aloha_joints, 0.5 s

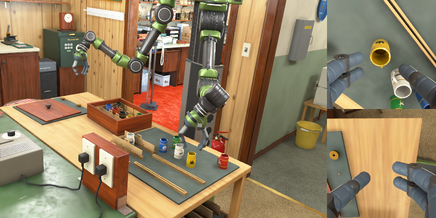R joints 30 19 104 27 -93 143, 555 -433 168, 0 0 -100, -96 -27 0, 30, tips 0 -24 146, 12 23 147, -12 23 147. L joints 52 29 78 41 -102 102, 479 617 106, 0 0 -100, 80 -60 0, 46, tips 0 32 145, 12 -31 146, -12 -31 147. Torso joints 693. Base. Camera 1301 1477 675, -57 -75 -34, -81 58 9
[0.911, 0.507, 1.363, 0.717, -1.781, 1.780, 0.36, 0.000, 0.032, 0.145, 0.012, -0.031, 0.146, -0.012, -0.031, 0.147, 0.520, 0.336, 1.822, 0.477, -1.617, 2.502, 0.24, 0.000, -0.024, 0.146, 0.012, 0.023, 0.147, -0.012, 0.023, 0.147, 0.693, 0.000, 0.000, 0.000]

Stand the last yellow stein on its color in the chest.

[0.912, 0.493, 1.283, 0.706, -1.710, 1.717, 0.35, 0.000, 0.031, 0.145, 0.012, -0.029, 0.146, -0.012, -0.029, 0.147, 0.520, 0.336, 1.822, 0.477, -1.616, 2.503, 0.24, 0.000, -0.024, 0.146, 0.012, 0.023, 0.147, -0.012, 0.023, 0.147, 0.693, 0.000, 0.000, 0.000]
